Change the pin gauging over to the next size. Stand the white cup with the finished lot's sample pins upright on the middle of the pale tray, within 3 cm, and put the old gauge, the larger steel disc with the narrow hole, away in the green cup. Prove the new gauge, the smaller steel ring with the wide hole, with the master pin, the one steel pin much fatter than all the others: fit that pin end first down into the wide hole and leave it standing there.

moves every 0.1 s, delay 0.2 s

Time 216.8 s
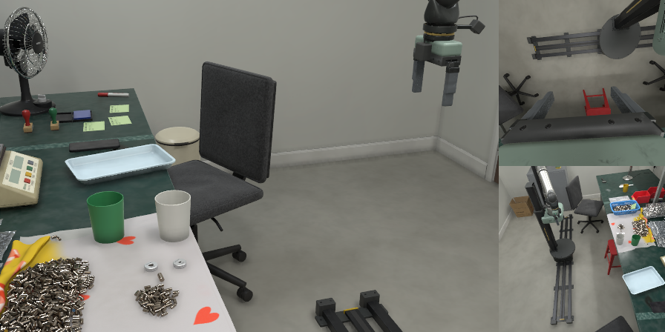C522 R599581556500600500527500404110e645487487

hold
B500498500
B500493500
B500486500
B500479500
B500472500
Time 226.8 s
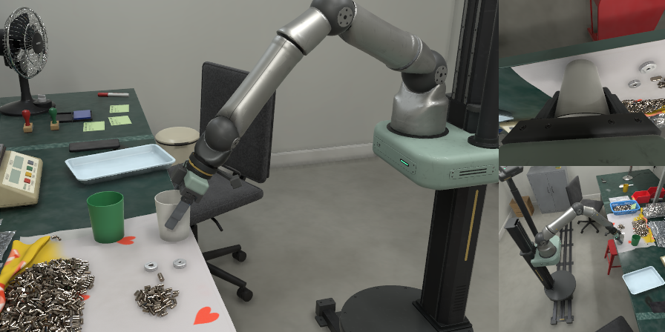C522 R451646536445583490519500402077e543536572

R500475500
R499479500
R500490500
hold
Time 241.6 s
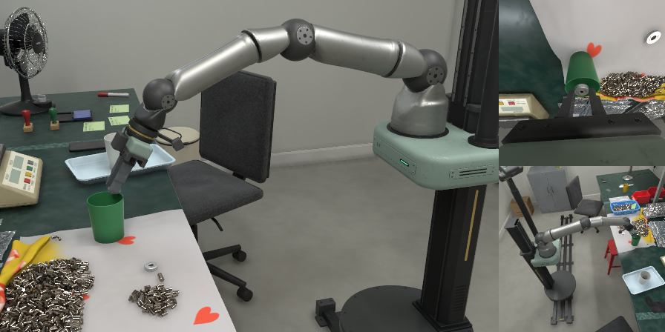C522 R421627537451585479539500408027e526554592

hold
hold
hold
hold
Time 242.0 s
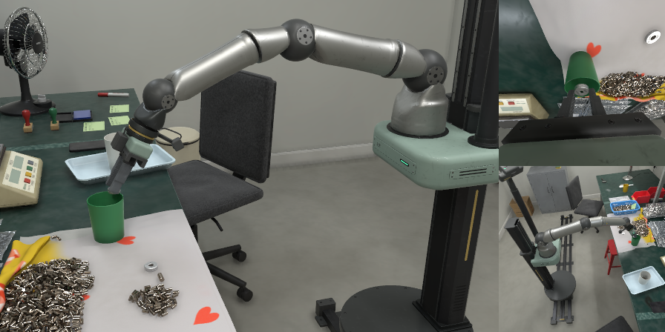C522 R421627536451585479539500408027e526554592

hold
hold
hold
hold
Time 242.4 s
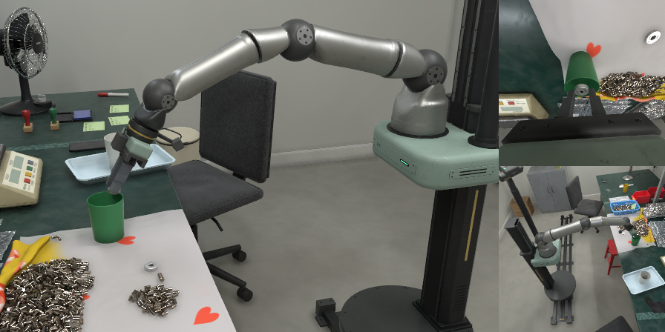C522 R421627536451585479539500408027e526554592

hold
hold
hold
hold
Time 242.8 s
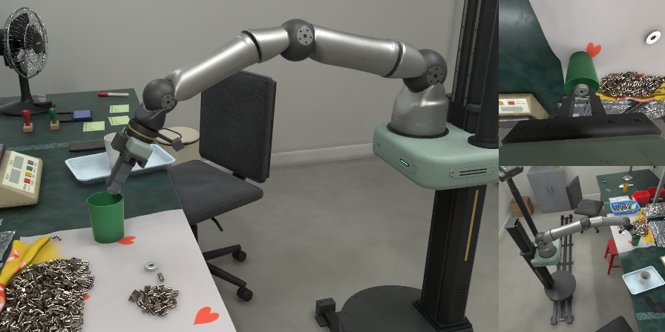C522 R421627536451585479539500408027e526554592

hold
hold
hold
hold
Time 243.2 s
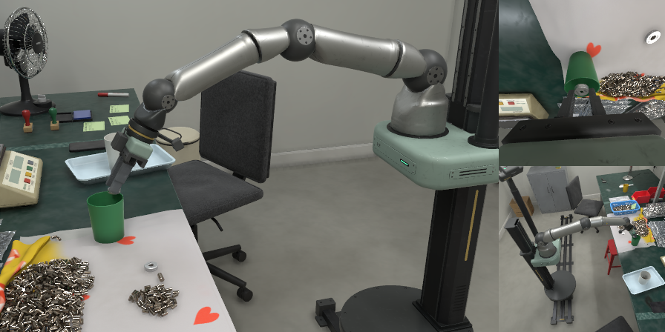C522 R421627536451585479539500408027e526554592

hold
hold
hold
hold
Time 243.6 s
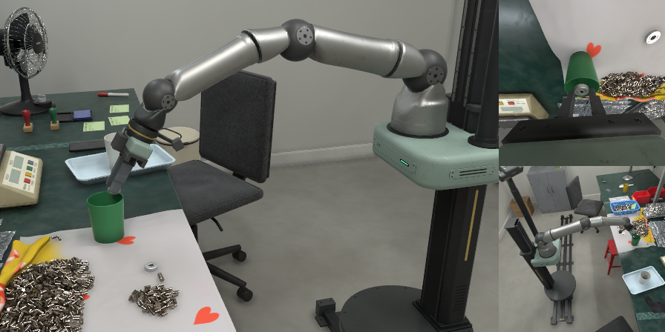C522 R421627536451585479539500408027e526554592

R497505499
R494512497
R492516496499500501500
R491515497499500502500
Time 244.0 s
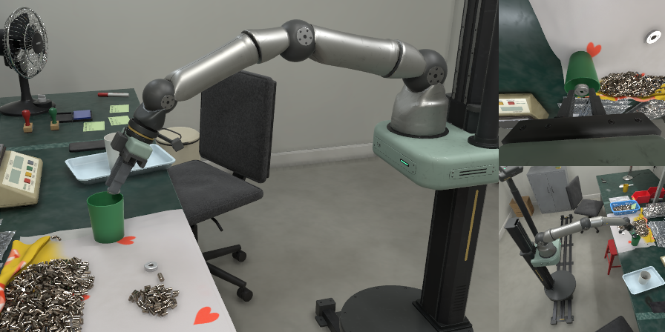C522 R420628536451585479539500408027e526556591

R491515497
R492516496500500501500
R493515497500500502500
R493512498499500502510
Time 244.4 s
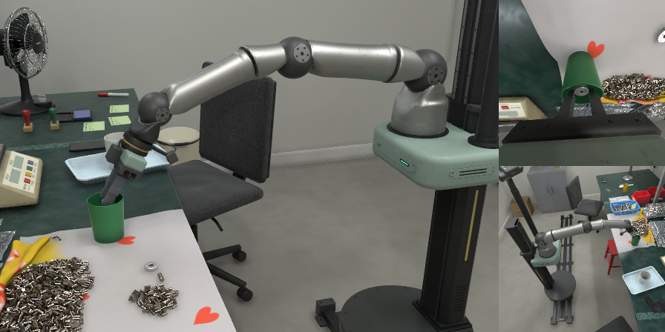C522 R417635535450584478539500408027e524566589

R495506499499500501505
R499502500500500500500
hold
R500503500500500500495
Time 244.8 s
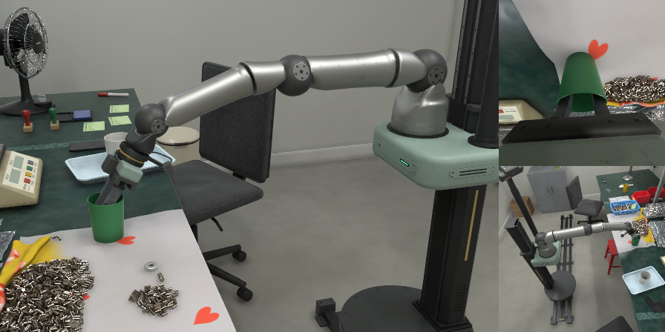C522 R414639534448583478539500408035e524575586

hold
hold
hold
R500498500
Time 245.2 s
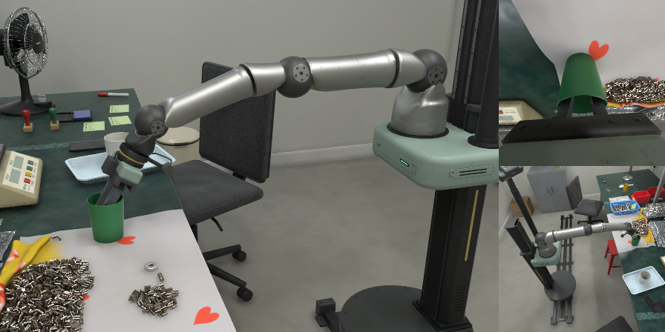C522 R414640534449583478540500408030e524576586

R503491501
R506482502
R509474504
R511471505
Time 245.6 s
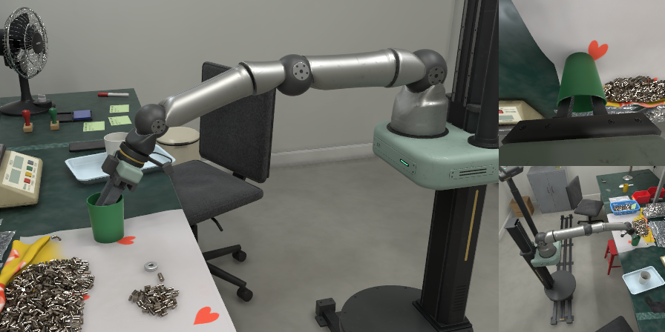C522 R415639534449583478540500408030e524573587

R510474504
R507482503
R503492502
R501497501
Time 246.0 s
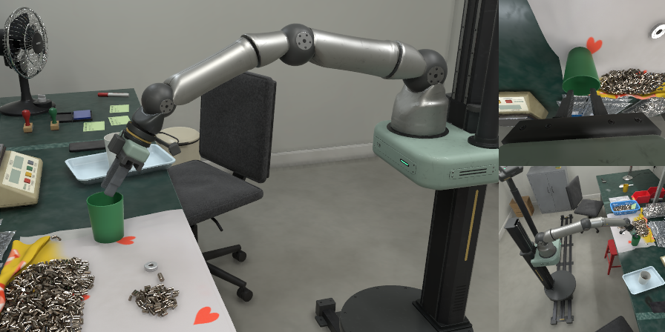C522 R419627535448583478539500408030e526556591

hold
hold
hold
hold
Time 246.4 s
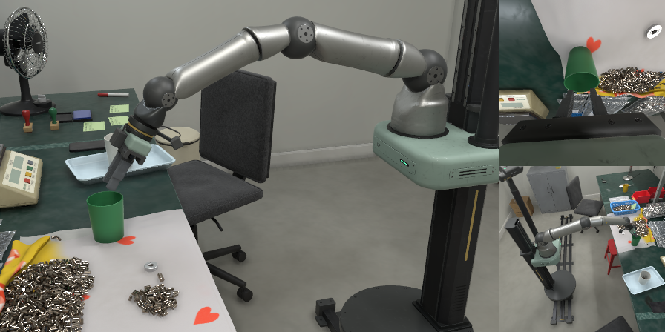C522 R420625536448583478539500408030e526553592

hold
hold
hold
B500504500
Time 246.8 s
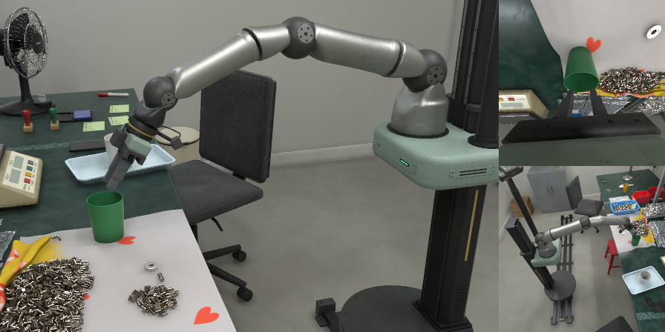C522 R420625536449583478539500408030e526553592

B499514500
B499529500
B500543500
B500552500
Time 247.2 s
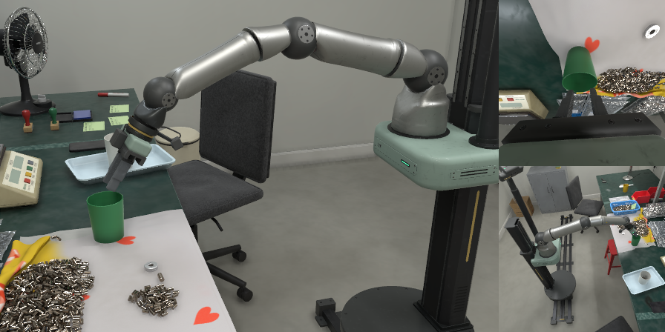C522 R420625534449583478539500408030e527553590

B500555500
B499552500
B499543500
B500529501
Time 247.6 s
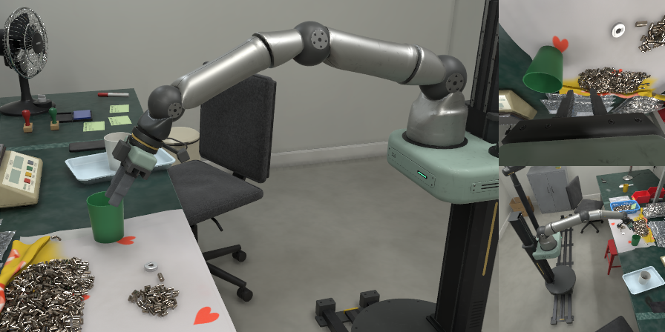C522 R426625513449583478540500408030e533553569

B500513500
hold
hold
hold
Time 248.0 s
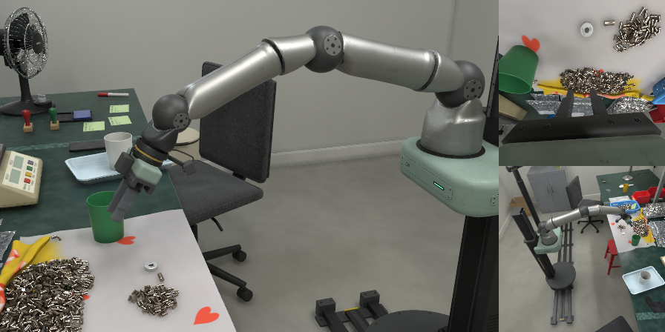C522 R430625499449583478540500408030e537553555

hold
hold
hold
hold
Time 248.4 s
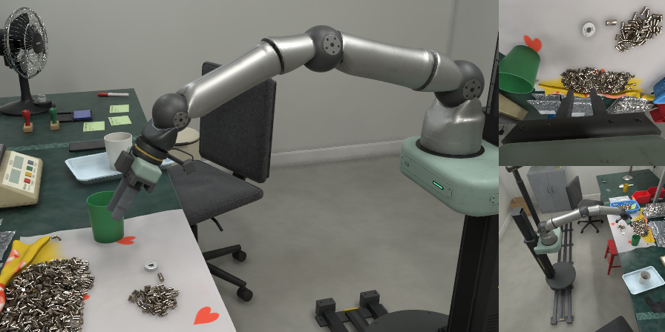C522 R430625500449583478539500408030e537553556

hold
hold
hold
R502499499500496501490
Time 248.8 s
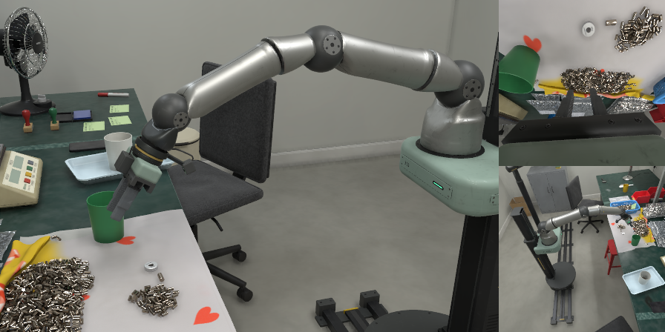C522 R430625500449583478539500408030e537553556

R504499499499491502500
R505499499499488502500
R506499498499485502500
R508498496498483503500
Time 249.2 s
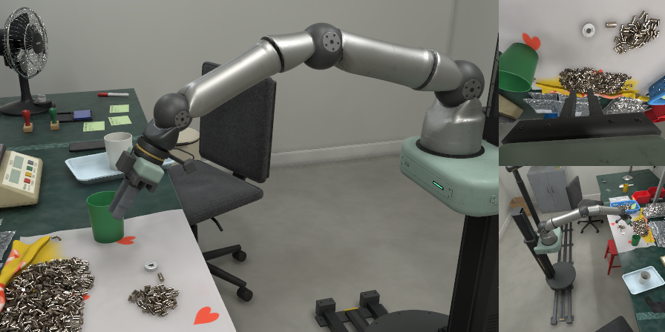C522 R431625500449582474545500411020e536551559

R509497497498483503500
R509498497498482503500
R509499497498482503500
R509499498498482503500
